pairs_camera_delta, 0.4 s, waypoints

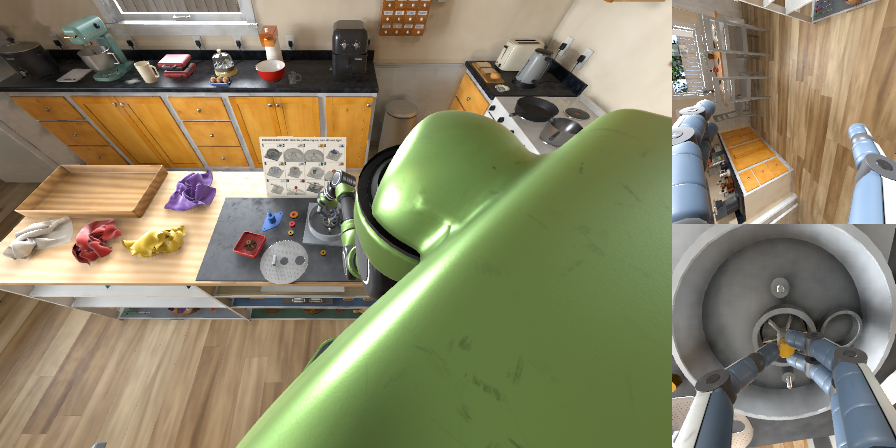R -29 -35 1048, 5 58 82, 100 2 -8, 5, tips 0 -13 145, 12 10 146, -12 9 146. L -545 516 442, -82 25 52, 57 51 65, 126, tips 0 75 145, 12 -74 147, -12 -74 147. Base. Head -54 56. Camera 922, 0 -56 -83

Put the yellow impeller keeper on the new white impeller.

R: position x=+0 y=+3 z=+5 rotation rx=+0.1 ry=+0.0 rz=+0.0 grip=-5 thumb thumb_x=+0 thumb_y=+13 thumb_z=-5 index index_x=+0 index_y=-12 index_z=-5 middle middle_x=+0 middle_y=-11 middle_z=-5 | L: position x=+0 y=+0 z=+0 rotation rx=+0.0 ry=+0.0 rz=+0.0 | base forward=+0 left=+0 turn_left=+0.0
